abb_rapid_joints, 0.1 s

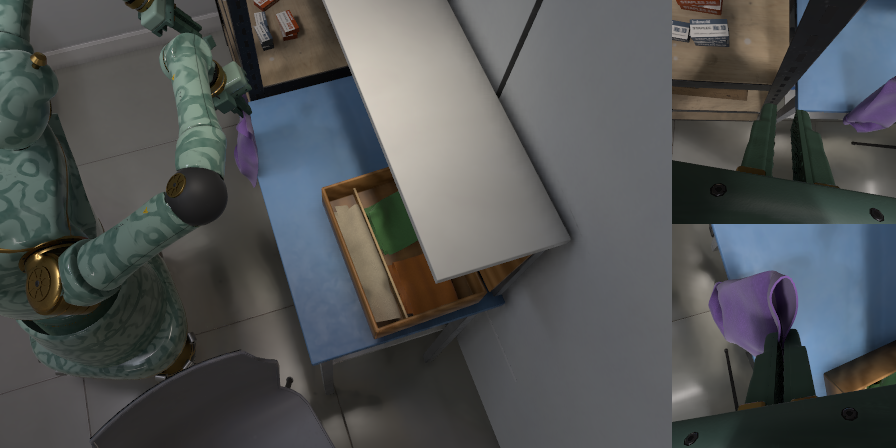R joints 142 11 -103 96 -111 97 -30, 568 -2 163, 37 -4 -93, 92 -11 37, 3. L joints 139 62 -92 127 -116 87 24, 546 208 202, 55 -24 -80, -34 -94 5, 14. Torso joints 129. Base. Camera 437 -703 1144, 18 35 -92, 89 -45 0
T_ROB_R: MoveAbsJ [142.0,10.7,-102.5,95.6,-110.6,96.8,-30.3], vmax, fine, tool0;
T_ROB_R: g_MoveTo 3.2;
T_ROB_L: MoveAbsJ [139.0,62.3,-92.2,126.6,-115.9,87.1,23.7], vmax, fine, tool0;
T_ROB_L: g_MoveTo 14.1;
Set_torso [128.7];
Set_base [0.0,0.0,0.0];

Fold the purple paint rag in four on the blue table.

T_ROB_R: MoveAbsJ [141.1,10.4,-103.6,93.7,-111.8,95.7,-30.9], vmax, fine, tool0;
T_ROB_R: g_MoveTo 0.0;
Set_base [-0.2,0.0,0.0];
